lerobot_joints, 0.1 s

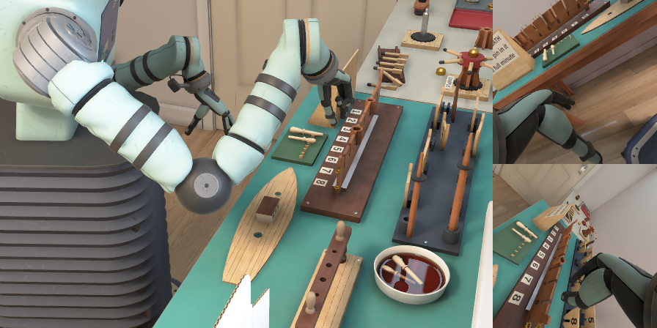R joints 55 26 -18 108 78 -115 33, 557 -91 162, 14 -11 -98, 65 76 1, 9, tips 12 24 105, 13 54 105, 6 36 62. L joints -7 12 -21 142 42 -115 60, 292 144 -20, -23 -14 -96, -97 9 22, 81, tips 13 10 103, 18 -89 104, 3 -90 105. Torso joints 176. Base. Camera 408 -1182 764, -2 84 -54, 100 1 -1
{"right_j1.pos": 54.8, "right_j2.pos": 26.0, "right_j3.pos": -18.2, "right_j4.pos": 107.6, "right_j5.pos": 78.3, "right_j6.pos": -114.6, "right_j7.pos": 32.6, "right_grip.pos": 11, "right_thumb_x.pos": 12.2, "right_thumb_y.pos": 23.7, "right_thumb_z.pos": 104.5, "right_index_x.pos": 13.0, "right_index_y.pos": 54.4, "right_index_z.pos": 105.4, "right_middle_x.pos": 5.5, "right_middle_y.pos": 36.4, "right_middle_z.pos": 62.1, "left_j1.pos": -7.4, "left_j2.pos": 11.7, "left_j3.pos": -20.7, "left_j4.pos": 142.0, "left_j5.pos": 42.4, "left_j6.pos": -115.4, "left_j7.pos": 60.5, "left_grip.pos": 100, "left_thumb_x.pos": 12.7, "left_thumb_y.pos": 10.3, "left_thumb_z.pos": 103.3, "left_index_x.pos": 17.8, "left_index_y.pos": -89.0, "left_index_z.pos": 104.3, "left_middle_x.pos": 3.4, "left_middle_y.pos": -89.5, "left_middle_z.pos": 105.2, "t1.pos": 175.7, "forward.pos": 0.0, "left.pos": 0.0, "turn_left.pos": 0.0}

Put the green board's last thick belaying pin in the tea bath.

{"right_j1.pos": 57.3, "right_j2.pos": 21.5, "right_j3.pos": -22.4, "right_j4.pos": 106.9, "right_j5.pos": 77.4, "right_j6.pos": -114.8, "right_j7.pos": 33.2, "right_grip.pos": 11, "right_thumb_x.pos": 12.4, "right_thumb_y.pos": 23.6, "right_thumb_z.pos": 104.5, "right_index_x.pos": 12.1, "right_index_y.pos": 54.5, "right_index_z.pos": 105.4, "right_middle_x.pos": 5.5, "right_middle_y.pos": 36.3, "right_middle_z.pos": 62.2, "left_j1.pos": -7.4, "left_j2.pos": 11.8, "left_j3.pos": -20.7, "left_j4.pos": 142.1, "left_j5.pos": 42.4, "left_j6.pos": -115.2, "left_j7.pos": 60.5, "left_grip.pos": 100, "left_thumb_x.pos": 12.7, "left_thumb_y.pos": 10.3, "left_thumb_z.pos": 103.3, "left_index_x.pos": 17.8, "left_index_y.pos": -89.0, "left_index_z.pos": 104.3, "left_middle_x.pos": 3.4, "left_middle_y.pos": -89.5, "left_middle_z.pos": 105.2, "t1.pos": 175.7, "forward.pos": 0.0, "left.pos": 0.0, "turn_left.pos": 0.0}
